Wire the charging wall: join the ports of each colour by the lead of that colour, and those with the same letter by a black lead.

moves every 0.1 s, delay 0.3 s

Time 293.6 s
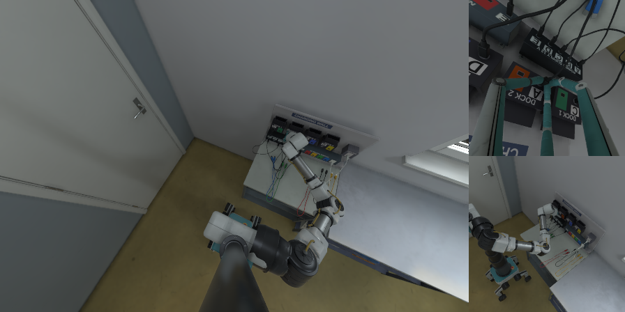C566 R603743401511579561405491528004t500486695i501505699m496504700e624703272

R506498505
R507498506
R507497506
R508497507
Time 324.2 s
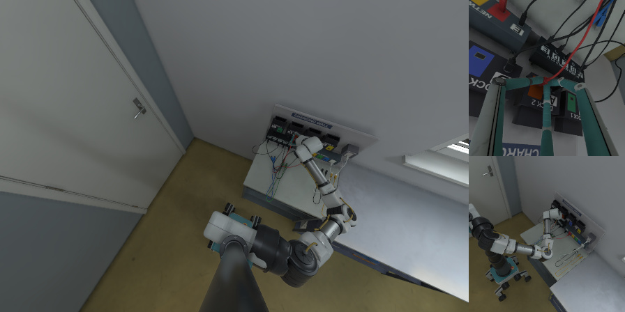C565 R613743395501579562404484522004t500486695i500505700m495503701e632699262

R507498510
R506498510502500501500
hold
hold
R502498504
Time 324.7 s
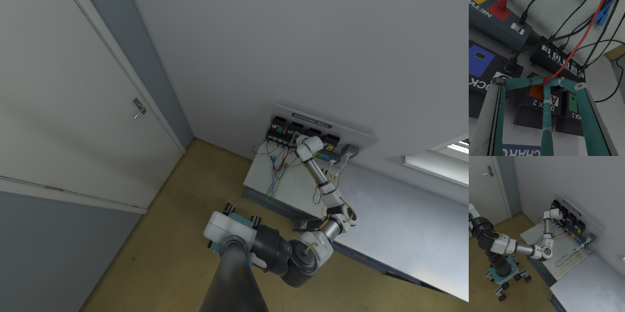C565 R614743396500579562404484521003t500486695i502505700m496504701e632699263

R500499500i443463452
R499500499
R499500499
hold
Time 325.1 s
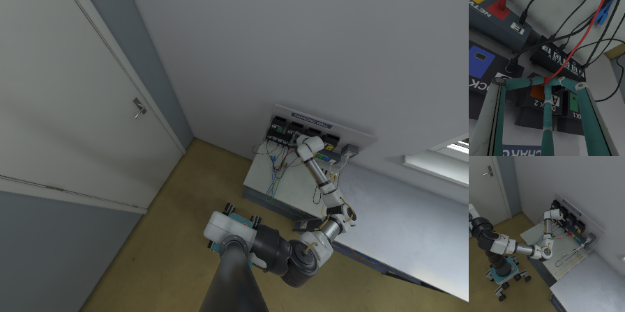C565 R614743397499578562404482521003t500487695i503505700m497505701e632699263

hold
Rt500511496i468478480m534478479
Rt500490501i504498500m498499499
Rt500488500
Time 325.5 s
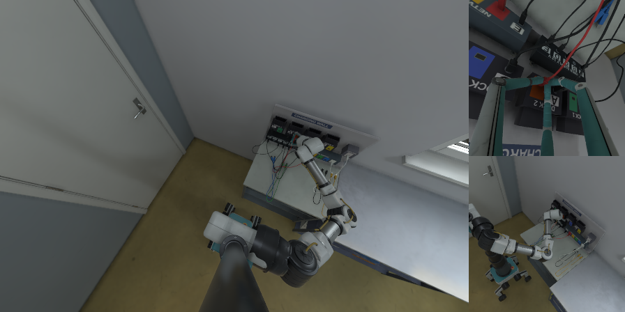C566 R614743395500578563404483521003t500486695i502505700m496504701e632700261

Rt500489500
Rt500498500m500499499
Rt500506500i500496498m501497498
Rt500508500i500495498m502496498
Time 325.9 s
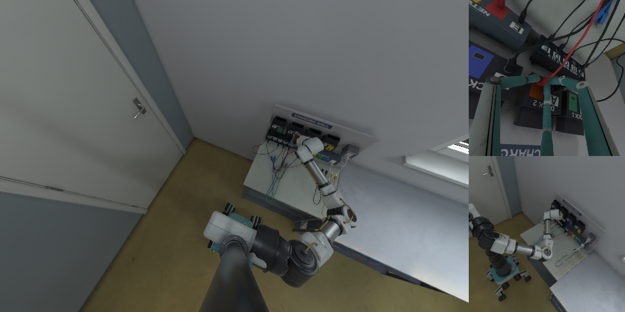C566 R614743395500578563404483521015t500474695i506505700m494505700e632700260

Ri500493497m502495497
R500498498i500492498m502494498
Rt500501500i499492499m502494499
Rt500503500i499492500
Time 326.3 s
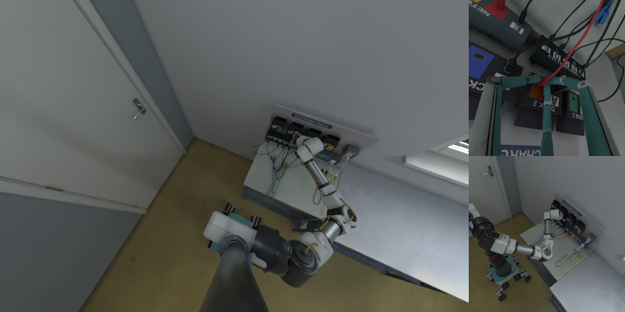C566 R614743395500577563404483521009t500480695i506504699m494504699e632700260

hold
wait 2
R498490494
R495481489
R492473482
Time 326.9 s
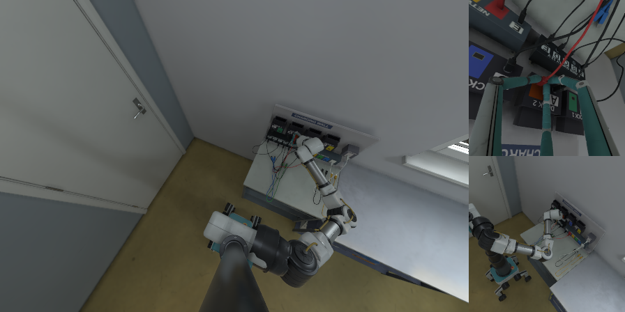C566 R614743395500577563404483521009t500480696i506502700m494503699e633700260

R490472478t500502499i498502499m500503501
R490481483t500497501
Rt500494503i499505500
R496497497499500500500t500494503
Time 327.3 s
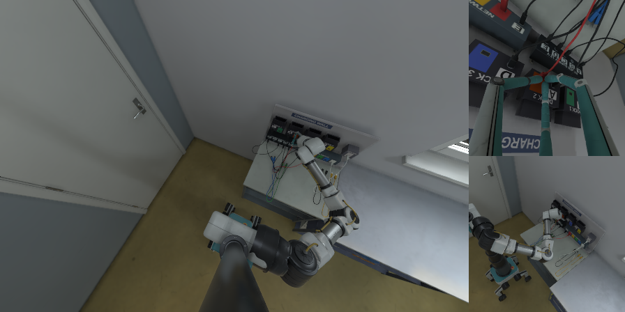C566 R612737391500577563404483521007t500483695i507497699m495498698e634699259

Rt500495502
Rt500497501
hold
R498494496499500500500t500504501i501501500m499501500
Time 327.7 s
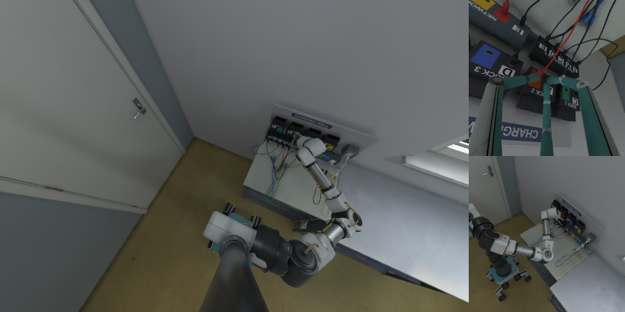C566 R610734388500578563404483521012t500476698i506503700m494503700e635697257

R496485490497500499500
R491485481493499499500t500505500
R484495472489498499500t500506500
R478512466486498499500t500506500
R474526465485498499500t500505500
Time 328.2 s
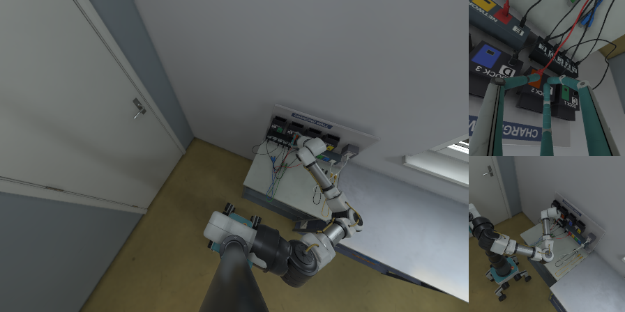C566 R610732386500579561404484522012t500478700i507504700m493504700e636695257

R472534465485498499500t500506500
R472537466485498499500t500505500e497506501
R471538466485498499500t500505500e496507502
R472538466485498499500
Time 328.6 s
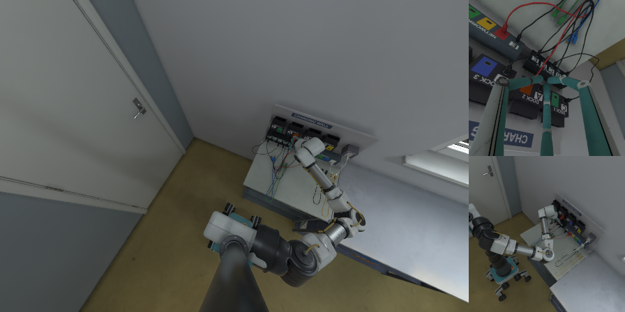C566 R604735376500586550403487522008t500485700i507504700m493504700e636695257

R471539466485498499500
R471539466485498499500
R472539466485498499500
R473538467486498499500
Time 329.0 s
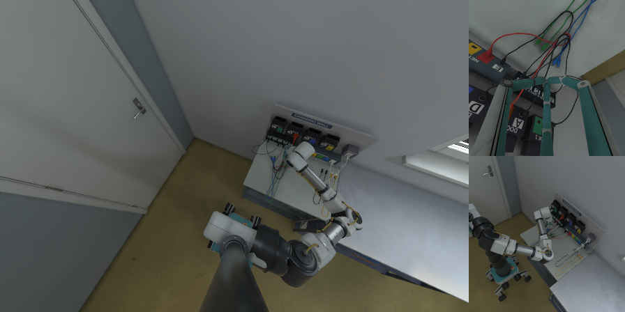C566 R593751362500594533403493521003t500491700i507504700m493504700e634698258

R475535470487498499500
R478530474489499499500
R484521482492499500500
R491511490
